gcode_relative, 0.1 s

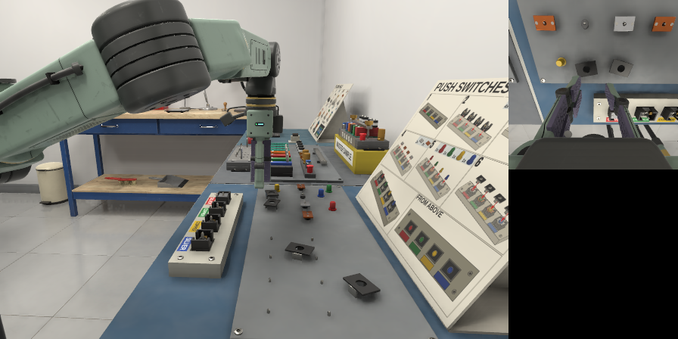R 690 123 52, -1 0 -100, -26 -96 0, 41. Base. Camera 541 -551 246, 19 95 -25, 98 -20 0

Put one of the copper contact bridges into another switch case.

G91 G1 X24.8 Y9.7 Z-4.0
